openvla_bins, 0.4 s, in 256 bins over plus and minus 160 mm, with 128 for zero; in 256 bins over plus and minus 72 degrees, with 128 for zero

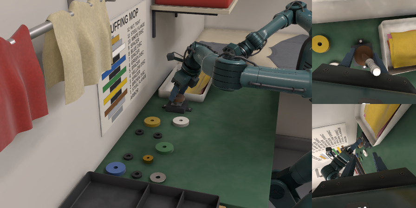R 237 -122 1560, -76 62 -19, 41 68 60, 50. L 79 -35 1511, -33 69 64, 61 -36 70, 53. Base. Camera 700, -1 -90 -44

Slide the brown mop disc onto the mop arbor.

128 128 128 128 128 128 117 128 129 128 128 128 128 120 128 128 128
